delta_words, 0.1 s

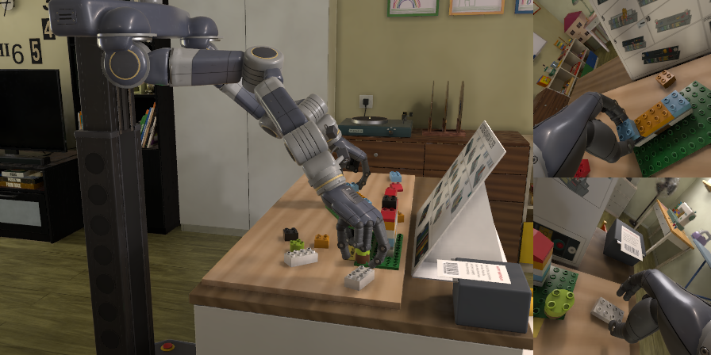R 172 386 935, 0 100 0, 81 0 -59, 43, tips 15 18 124, 24 75 126, 6 76 126, -10 40 66, -22 39 60. L 229 372 1409, 0 100 5, -99 1 -16, 27, tips 15 -25 124, 23 -67 125, 7 -66 125, -10 -42 56, -22 -41 51. Base. Camera 456, 0 24 97, 100 1 0

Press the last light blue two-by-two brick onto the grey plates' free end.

R right 0 close 1t500500500i500500500m500500500r500500500l500500500 L down 12 near 1 tipaway 0 close 15t501486497i499506499m500507498r500501501l501501501 B500500500
